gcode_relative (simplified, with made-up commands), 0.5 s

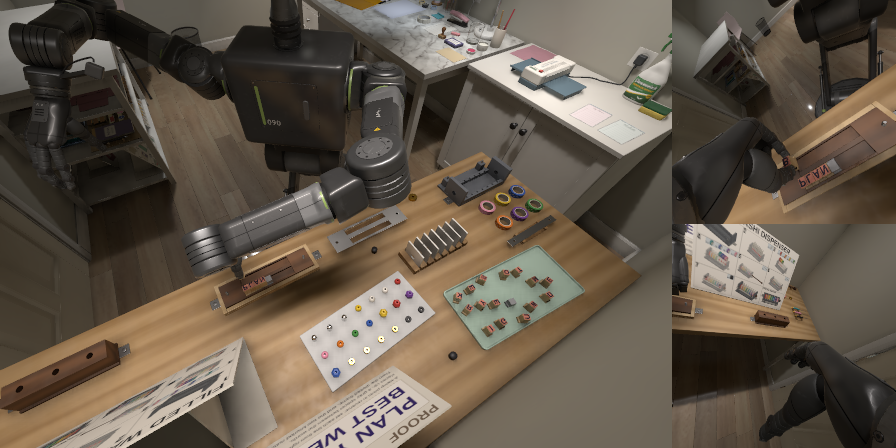R 319 -400 241, 0 0 -100, 100 0 0, 96, tips 15 -12 123, 21 106 124, 4 106 125, -13 107 122, -28 104 102. L 436 -55 74, 10 9 -99, 77 62 14, 3, tips 15 -34 124, 16 -59 125, 7 -44 63, -10 -42 56, -22 -41 51. Base. Camera 721 217 694, -58 -9 -81, -15 99 0

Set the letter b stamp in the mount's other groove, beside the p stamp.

T2 G91 G1 X-0.3 Y0.8 Z-0.8 A0.0 B0.0 C0.0 S0.0
